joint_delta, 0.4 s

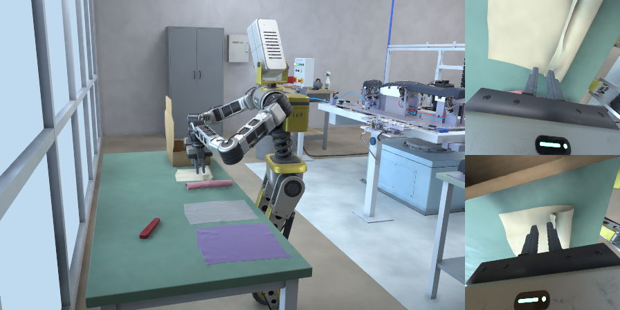R joints 60 31 -74 106 -112 92 -29, 394 -77 46, -2 10 -100, -99 -16 0, 18. L joints 53 31 -66 109 66 -97 -11, 375 80 45, -5 -11 -99, -98 -16 7, 18. Torso joints 453. Base. Camera 424 1893 580, -10 -96 -25, -99 10 2

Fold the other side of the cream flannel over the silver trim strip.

R501502501502501501500500 L501499501501500499501500 B500500500
